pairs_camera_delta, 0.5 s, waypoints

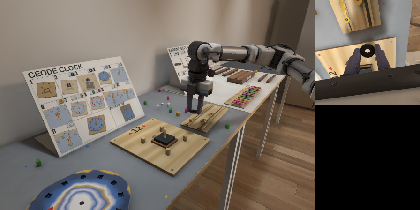R 144 18 804, -1 92 39, 81 24 -54, 31. Base. Camera 426, 1 -92 -38

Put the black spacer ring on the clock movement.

position x=-116 y=+35 z=-80 rotation rx=-0.1 ry=+2.1 rz=+0.9 grip=-13 | base forward=+0 left=+0 turn_left=+0.0
